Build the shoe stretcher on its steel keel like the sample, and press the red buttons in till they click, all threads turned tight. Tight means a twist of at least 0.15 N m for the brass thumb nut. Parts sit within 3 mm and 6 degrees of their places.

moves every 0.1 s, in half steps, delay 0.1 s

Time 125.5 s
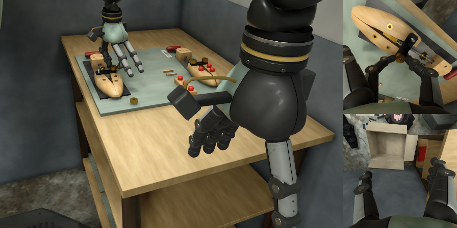C532 R525563314500600501459499591126t500425645i523574647m500574647r477574647e455466290 L459599480499600501429498570018t500520645i523399631m500484646r477399631e428495532

L496500495500618500500t500486495i500506505m500519492r500506505
L496500495501618502500t500487495i500507505r500507505
L495500497501618502500r500507505e494490502
L496500498500616500500i500505503r500507504
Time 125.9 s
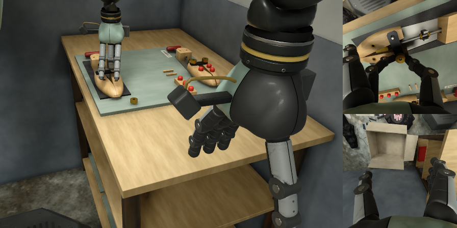C532 R525563314500600501459499591126t500425645i523574647m500574647r477574647e454466290 L459599479500600501508499600017t500519645i523407637m500484646r477407637e428491531

L496500498500616500500i500505503r500507504e490490506
L496500498501616502500i500506503r500506503
L496500498501616502500i500505503r500506503e493488504
L497500500501618502500i500504502r500506503
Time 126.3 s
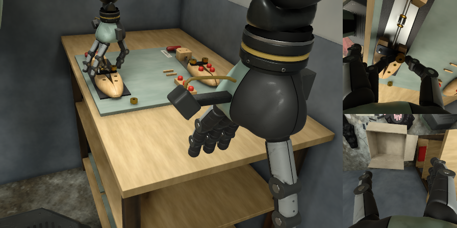C532 R525563314500600501459500591126t500425645i523574647m500574647r477574647e454466290 L459599479501600501582499557017t500519645i523414642m500485646r477415642e428487530

L497500500500618500500i500504502r500505502e485506516
L497498500500618500500
L498500501500616500500
L500500500501618502500i500502501e491504511
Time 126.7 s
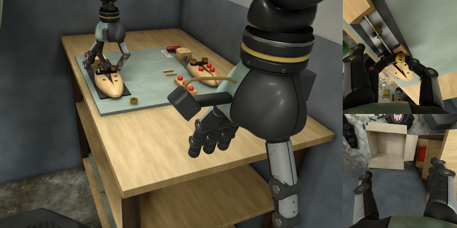C532 R525563314500600501459499591126t500425645i523574647m500574647r477574647e454466290 L459599479502600499596498473017t500520645i523419644m500485646r477422645e427486531

L502498499501618502500e490516513
L502500499500618500500
L502500499500616500500
L500498497500616500500
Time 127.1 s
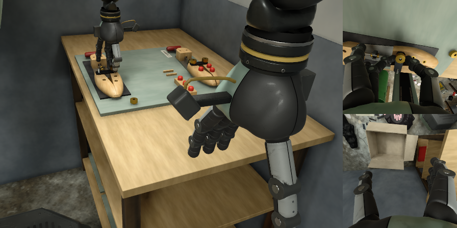C532 R524563314500600501459499591126t500425645i523574647m500574647r477574647e455466290 L459599480500600498540498409017t500520645i523421645m500485646r477422645e427486531

L502500496500618500500e500486494
L502500496500620500500
L502498496500618500500
L500500494500608500500
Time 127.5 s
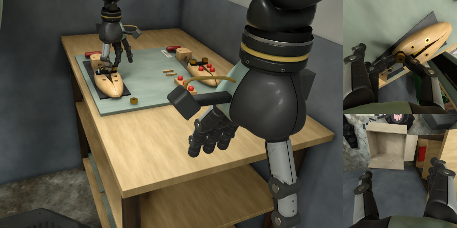C532 R525563314500600501459499591126t500425645i523574647m500574647r477574647e455466290 L459599480499600498455498411017t500520645i523421645m500485646r477422645e428483529

L500500494500570500500
L499498496500524500500
hold
hold
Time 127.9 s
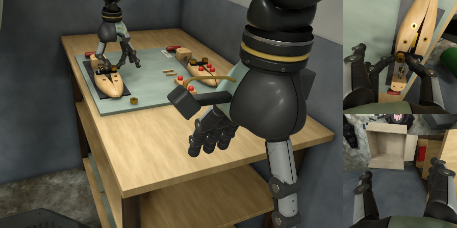C532 R525563314500600501459500591126t500425645i523574647m500574647r477574647e454466290 L459599480499600499416498445017t500520645i523421645m500485646r477422645e429481527

L499500496501494502500t500491497i500501500m500512496r500501500
L499498496501484502500t500497499m500504499r500501500e497504505
L499498496500462500500t500501500i500499500m500500499r500499500
L499496496499436498500i500499500m500500499r500499500
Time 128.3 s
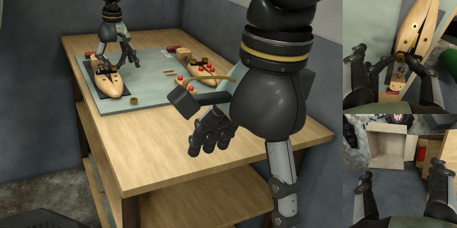C532 R525563314500600501459499591126t500425645i523574647m500574647r477574647e454466290 L459599480498600499419498441018t500520645i523422645m500484647r477423645e429481527

L497498497500412500500t500501500m500500499
L497500497500396500500t500501500m500499500e489520518
L497502497502392499500t500503500m500497500
L497500497502388499500t500504499m500496500
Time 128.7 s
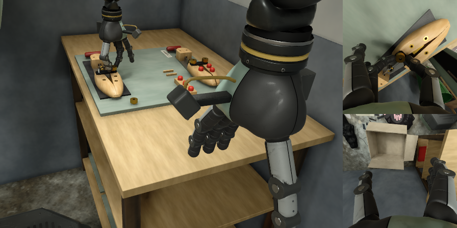C532 R524563314500600501459500591126t500425645i523574647m500574647r477574647e454466290 L459599480499600498468498405021t500521645i523421645m500483646r477422645e427483529

L496500495500388500500m500497500
L496500495500388500500t500501500i500489494m500497500r500488494e489522518
L497500497502388499500i500483489r500486492
L498502494502388499500i500484489r500486492
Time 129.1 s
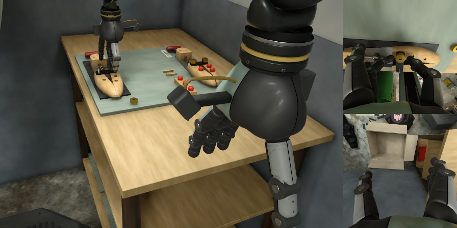C532 R525563314500600501459499591126t500425645i523574647m500574647r477574647e455466290 L459599480501600498549498413028t500525644i523418644m500479646r477419644e426487532

L498502494500390500500i500489492r500487491e492520512
L499500493500388500500i500492494r500490492
L500500494502388499500i500494496r500494494
L499500496502388499500r500496497e493520511
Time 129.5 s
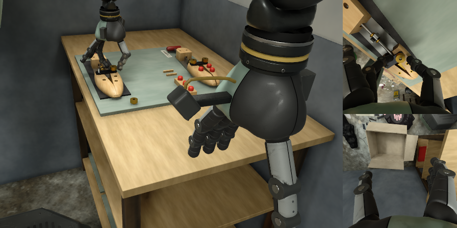C532 R525563314500600501459499591126t500425645i523574647m500574647r477574647e455466290 L459599480501600499598498478029t500524645i523401632m500478646r477401633e426490533

L499500496500388500500i500499499
L499500496500388500500i500499499e495518507
L499502496502390499500
L499502493502388499500i500498498
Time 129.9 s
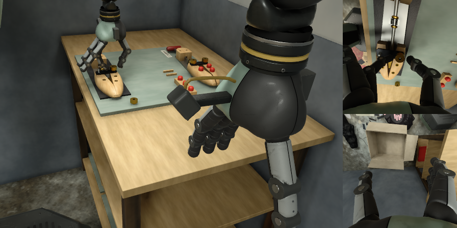C532 R524563314500600501459499591126t500425645i523574647m500574647r477574647e455466290 L459599480501600501581499558029t500524645i523399631m500478646r477397629e426493533

L500500494500386500500e494518508
L500500497500388500500
L500500497502390499500
L499500496502388499500e494512508
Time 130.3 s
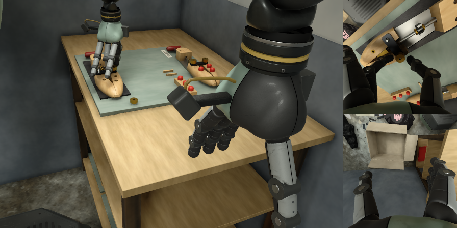C532 R525563314500600501459499591126t500425645i523574647m500574647r477574647e455466290 L459599479500600501512499599029t500524645i523399631m500478646r477398629e427496533

L499500496500388500500e494492505
L499502496499388498500e493494504
L500502497502388499500
L499504498502388499500
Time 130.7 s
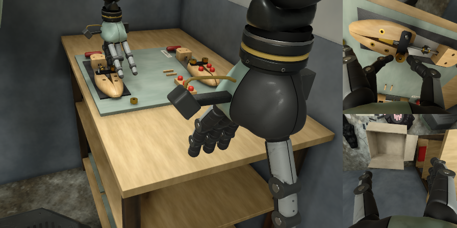C532 R525563314500600501459499591126t500425645i523574647m500574647r477574647e455466290 L459599479499600501434499575029t500524645i523399631m500478646r477398629e427496533

L497504497500390500500
L497502497500396500500e485520516
L499500498500434500500
L499500496
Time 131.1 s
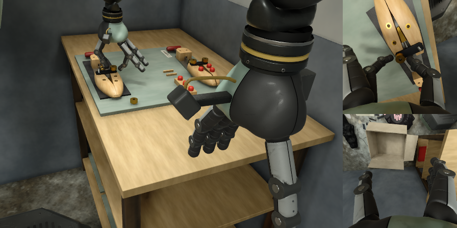C532 R525563314500600501459499591126t500425645i523574647m500574647r477574647e455466290 L459599480498600500400498503029t500524645i523399631m500478646r477398629e426500534

hold
L499500496502500499500
L499500496
hold
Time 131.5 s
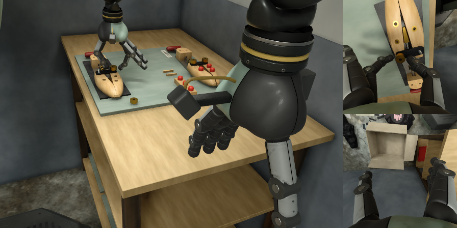C532 R525563314500600501459499591126t500425645i523574647m500574647r477574647e455466290 L459599480498600500400498492029t500524645i523399631m500478646r477398629e426500535

L499500496500502500500t500499500i500498498m500501500
L499500496500506500500t500495500m500504500
L499500496500510500500
L497502497500514500500t500496500m500504500
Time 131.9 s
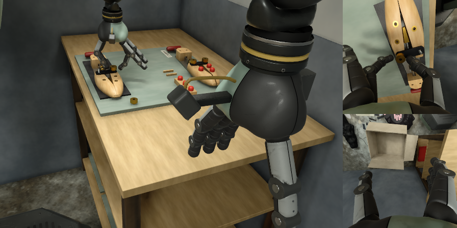C532 R525563314500600501459499591126t500425645i523574647m500574647r477574647e455466290 L459599480498600500400498494027t500523645i523400631m500479646r477398629e426500535

L497502497500516500500t500501500m500504500
L499500496500520500500t500501500m500504500
L499500496500528500500m500501500
L499500496500546500500t500487496i500499499m500516493r500502502e497494500
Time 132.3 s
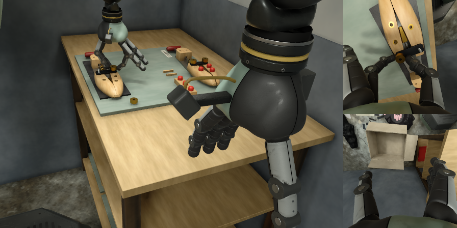C532 R524563314500600501459499591126t500425645i523574647m500574647r477574647e455466290 L459599480498600500400498507021t500522645i523400632m500483646r477398629e426500535

L498500494500564500500t500478491i500502502m500530485r500505505
L498500494501582502500t500481492i500506505m500526487r500506505
L498500494501590502500t500479490i500507505m500530484r500506505
L496500495500592500500t500476489i500507505m500533481r500506505e496490501
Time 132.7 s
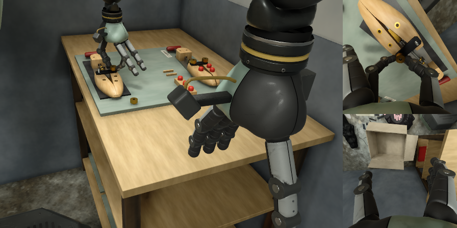C532 R525563314500600501459500591126t500425645i523574647m500574647r477574647e455466290 L459599480498600501414498551017t500519644i523403634m500485646r477402633e427497533

L496500495500592500500t500474487i500505503m500537477r500506505
L497498497500594500500t500471485i500506504m500540473r500506504
L497498497500596503500t500471484i500507504m500541472
L497498497501594502500e496490501
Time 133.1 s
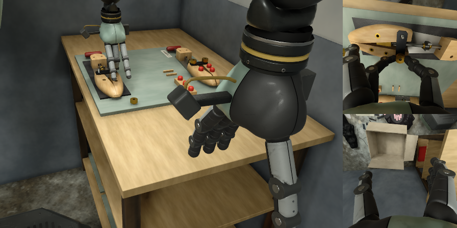C532 R525563314500600501459499591126t500425645i523574647m500574647r477574647e455466290 L459599479500600501466499594015t500518644i523411639m500486645r477410639e427495533

L497498497500592500500i500504502
L497498497500594500500i500504502r500497498
L497498497501594502500e494490502
L497498497501594502500i500504502
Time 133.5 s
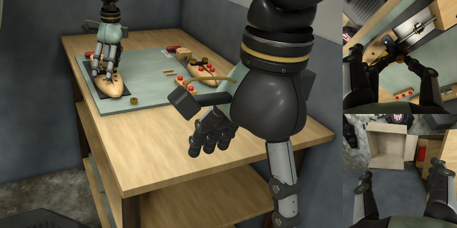C532 R525563314500600501459499591126t500425645i523574647m500574647r477574647e455466290 L459599479500600501535499594015t500518644i523417643m500485645r477415643e427492532

L497498497500596500500
L497498497500594500500e491488505
L497498497500592500500
L497498497500594500500
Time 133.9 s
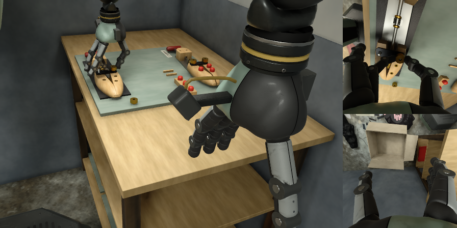C532 R525563314500600501459500591126t500425645i523574647m500574647r477574647e454466290 L459600479501600500588499548015t500518644i523420645m500485645r477415642e427489531

L499498498500594500500
L499498498502592499500e493492504
L499498498502594499500
L499498498500596500500
